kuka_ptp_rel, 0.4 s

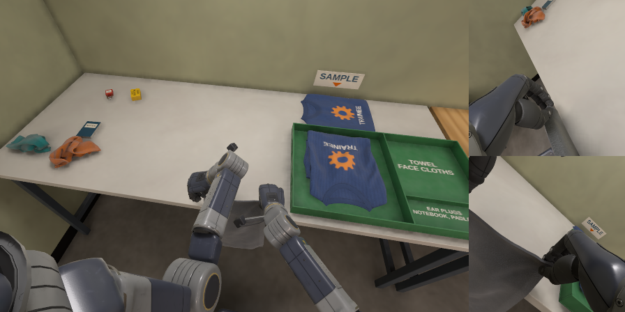R joints 30 9 -69 80 -29 -38 47, 510 -16 81, 31 6 -95, 93 18 31, 0, tips 15 38 125, 20 51 126, 3 49 126, -12 47 122, -28 49 110. L joints -39 31 39 61 -56 -87 93, 509 194 82, 0 -1 -100, -8 -100 1, 0, tips 14 -44 122, 21 -57 125, 4 -57 125, -13 -53 122, -27 -53 109. Torso joints 734. Base. Head 10 50. Camera 107 12 791, 63 11 -77, 17 -98 0

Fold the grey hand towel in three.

R: PTP_REL {A1 0.18, A2 -0.07, A3 -0.01, A4 0.02, A5 0.10, A6 0.12, A7 -0.18}
L: PTP_REL {A1 -0.03, A2 0.06, A3 -0.02, A4 -0.09, A5 -0.06, A6 -0.04, A7 0.08}
SET_base({forward 89.5, left 0.0, turn_left 0.07})
